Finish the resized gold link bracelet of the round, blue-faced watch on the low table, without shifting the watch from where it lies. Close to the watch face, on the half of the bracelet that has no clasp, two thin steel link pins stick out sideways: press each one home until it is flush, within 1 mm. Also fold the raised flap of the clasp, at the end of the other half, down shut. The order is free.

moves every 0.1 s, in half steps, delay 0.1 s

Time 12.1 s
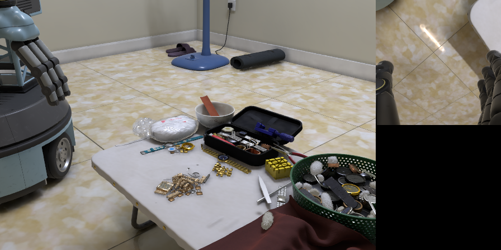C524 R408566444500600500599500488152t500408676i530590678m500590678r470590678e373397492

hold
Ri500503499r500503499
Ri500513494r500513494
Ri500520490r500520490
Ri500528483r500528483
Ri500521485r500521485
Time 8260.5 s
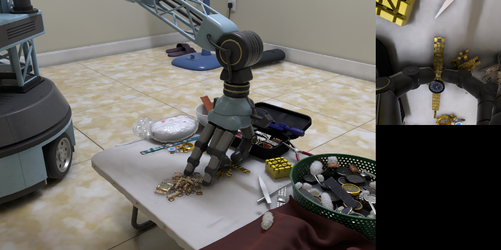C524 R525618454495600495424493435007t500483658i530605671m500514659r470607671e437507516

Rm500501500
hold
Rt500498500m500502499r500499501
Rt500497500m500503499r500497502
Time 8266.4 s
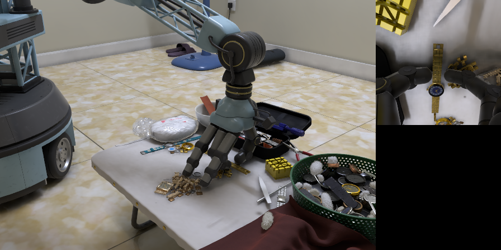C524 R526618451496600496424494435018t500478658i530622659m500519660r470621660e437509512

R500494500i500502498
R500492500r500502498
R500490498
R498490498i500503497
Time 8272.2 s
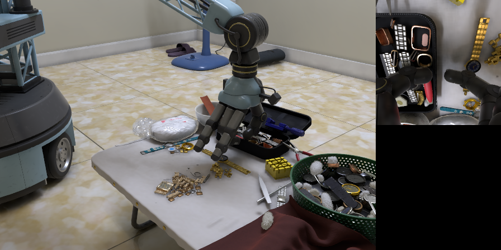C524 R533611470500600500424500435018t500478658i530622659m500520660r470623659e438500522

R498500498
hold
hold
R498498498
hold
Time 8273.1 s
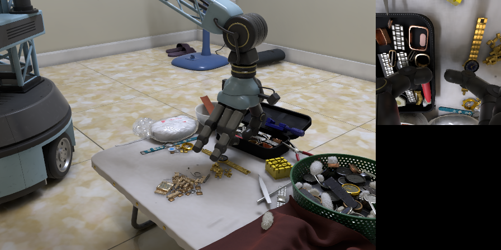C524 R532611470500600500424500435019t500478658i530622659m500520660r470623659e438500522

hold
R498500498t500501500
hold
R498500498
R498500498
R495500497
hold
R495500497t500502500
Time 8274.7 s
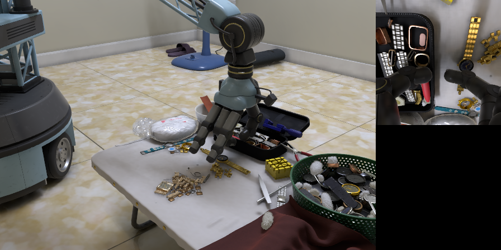C524 R530611468500600500424500435018t500478658i530622659m500520660r470623659e437497522

R490500490
R490502490
R488502490t500503498
R488500492
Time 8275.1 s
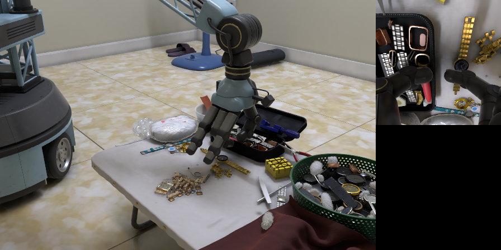C524 R529611466500600500424500435018t500479658i530622659m500520660r470623659e437496522

R488500490
R490500492
R490500492t500501499
R492498491
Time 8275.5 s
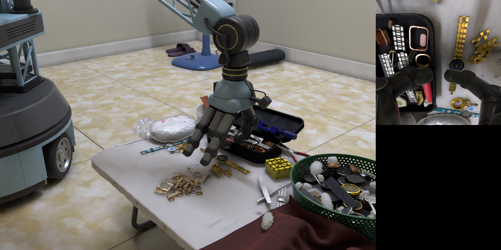C524 R527611465500600500424500435017t500479657i530622659m500520660r470623659e437495522

R493498493
R493500493
R493500493
R493500493
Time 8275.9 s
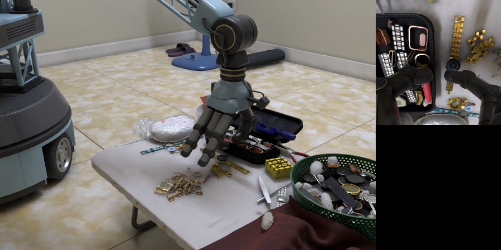C524 R525611464500600500424500435018t500478657i530622659m500520660r470623659e437493521

Rt500501500
R495500497
hold
R497500496
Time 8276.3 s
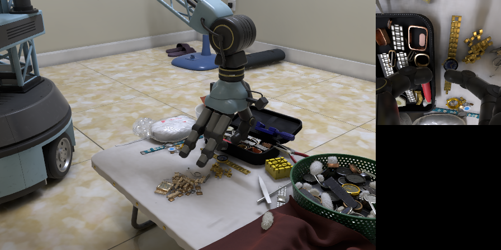C524 R525611463500600500424500435018t500478658i530622659m500520660r470623659e437493521

hold
hold
Rt500502499
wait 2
R498500498t500503499
R500498500
R500492500
R500482500e501494506
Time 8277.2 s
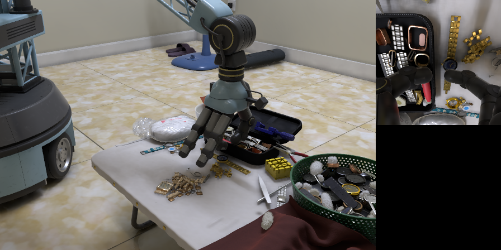C524 R525610463500600500424500435018t500478658i530622659m500520660r470623659e437492521

R498464498e498480511
R495450497t500499499m500502500
R489434496t500494500m500505500
R481426493t500490500m500509500
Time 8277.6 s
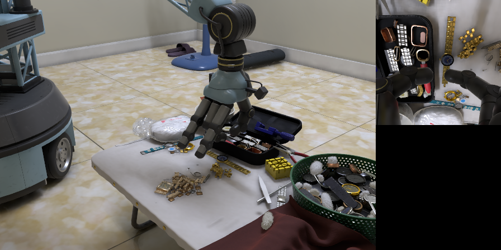C524 R524603462500600500424500435018t500479657i530622659m500520660r470623659e436489523

R467424488t500488501m500511501
R458432481t500487502m500511502
R457444477t500491502
R460456479
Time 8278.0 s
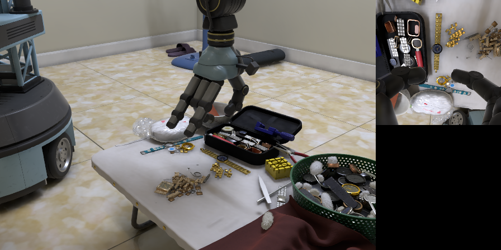C524 R517589459501600500424500435043t500466658i530622659m500533661r470623659e433475524

R470472483m500502500
R482482489
hold
R496496499
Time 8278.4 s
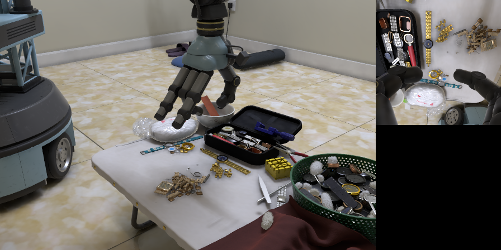C524 R512583456500600500424500435049t500463659i530622659m500535662r470623659e430467524

hold
hold
hold
R500500500
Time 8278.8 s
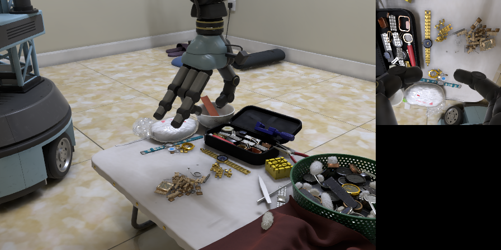C524 R512583456500600500424500435050t500462659i530622659m500535661r470623659e430467524

hold
hold
hold
hold
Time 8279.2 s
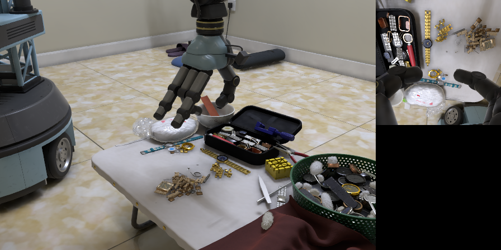C524 R512583456500600500424500435050t500462659i530622659m500535661r470623659e430467524

done
